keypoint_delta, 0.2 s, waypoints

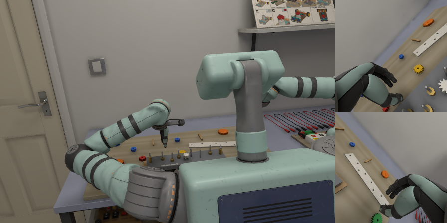R 310 392 847, 0 100 0, -13 0 99, 24, tips 13 21 104, 20 58 105, 6 58 105. L -38 445 814, 4 100 3, 9 2 -100, 25, tips 13 -20 105, 20 -58 105, 5 -58 105. Base. Camera 1382, -2 36 93, 100 6 0

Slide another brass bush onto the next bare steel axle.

R499500500500500506501499497t500500500i500500500m500500500 L454506524498500504496501494t500500500i501500500m500500500 B500500500
